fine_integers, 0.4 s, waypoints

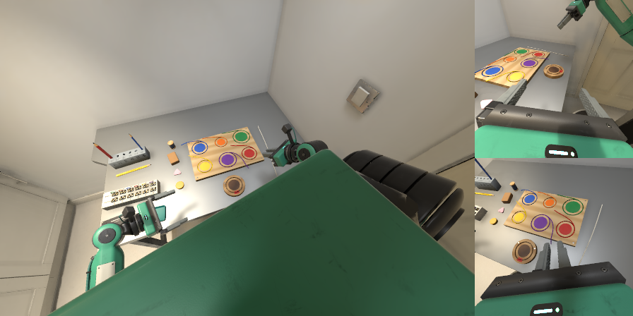R 374 -347 995, 68 18 -71, 26 -97 0, 15. L 380 63 943, 5 -95 -32, -99 -1 -12, 110. Base. Camera 112 -37 1545, 47 -29 -84, -52 -85 0
37427,-34675,99492,-27929,-3692,-11555,1485,38004,6291,94347,14099,-15295,11451,11000,0,0,0

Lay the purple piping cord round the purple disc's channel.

done
